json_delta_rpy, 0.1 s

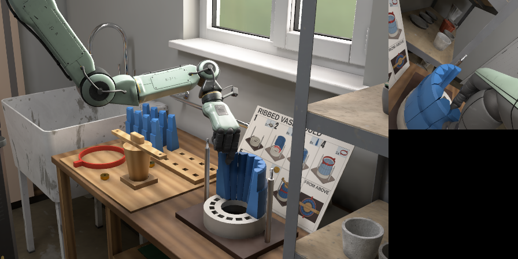R 474 -404 203, -10 -1 -100, -50 -87 6, 10, tips 19 35 148, 21 74 150, 8 54 76, -14 51 67. Camera -701 -1155 814, 75 56 -35, 59 -80 0

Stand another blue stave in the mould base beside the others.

{"arm": {"position": {"x": 0.0, "y": -0.1, "z": -0.7}, "grip": 0.00, "thumb": {"thumb_x": -1.0, "thumb_y": -8.5, "thumb_z": 2.0}, "index": {"index_x": -1.0, "index_y": 7.6, "index_z": 1.6}}}
